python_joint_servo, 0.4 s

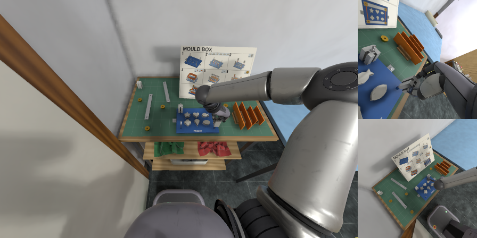R joints 132 27 35 109 -80 -85 151, 458 -193 875, 0 -1 -100, 0 -100 1, 11, tips 13 23 104, 12 55 105, 6 37 53, -8 36 47. Torso joints 687. Base. Head 0 54. Camera 124 -1 1350, 58 0 -81, 0 -100 0
arm.servo_j([2.306, 0.468, 0.613, 1.897, -1.391, -1.475, 2.630])
arm.gripper.move(0.011)
arm.move_thumb(0.013, 0.023, 0.104)
arm.move_index(0.012, 0.055, 0.105)
arm.move_middle(0.006, 0.037, 0.053)
arm.move_ring(-0.008, 0.036, 0.047)
torso.move(0.687)
base.move(0.000, 0.000, 0.000)
head.move(-0.001, 0.949)

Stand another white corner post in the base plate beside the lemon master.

arm.servo_j([2.219, 0.449, 0.586, 1.890, -1.447, -1.411, 2.691])
arm.gripper.move(0.000)
arm.move_thumb(0.014, 0.039, 0.100)
arm.move_index(0.015, 0.040, 0.100)
arm.move_ring(-0.008, 0.035, 0.047)
